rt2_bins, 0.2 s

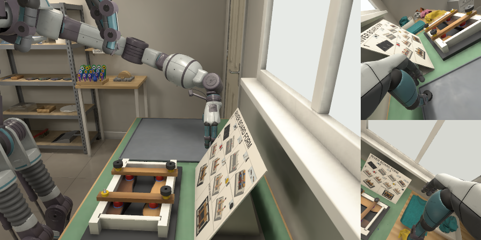R 498 -461 533, 0 0 -100, 100 0 0, 119, tips 21 -14 152, 30 130 154, 6 130 155. L 768 115 80, 0 -2 -100, -5 100 -2, 36, tips 22 -30 153, 33 -86 154, 9 -86 155. Base. Camera 699 -873 561, -5 93 -36, 100 5 -1

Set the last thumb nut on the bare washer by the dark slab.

0 128 128 128 128 128 128 0 128 128 128 128 128 128 128 128 128 143 129 121 127 128 121 177 128 128 128 128 128 128 128 128 128 128 128 128
